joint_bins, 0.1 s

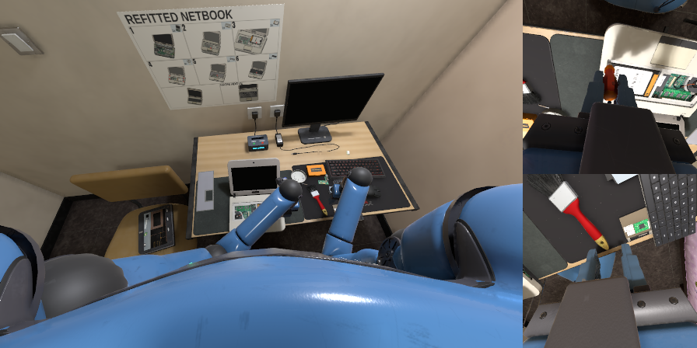R joints 28 -5 115 0 -110 -18, 357 -363 855, 0 1 -100, -18 -98 -1, 32. L joints -54 11 98 0 -109 -127, 327 -117 861, 0 1 -100, 1 100 1, 20. Torso joints 705. Base. Head -5 60. Camera 95 -5 1614, 50 -4 -87, -8 -100 0

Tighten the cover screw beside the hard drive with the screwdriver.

128 128 128 128 128 128 88 128 128 128 127 128 84 0 128 128 128 128 128 128
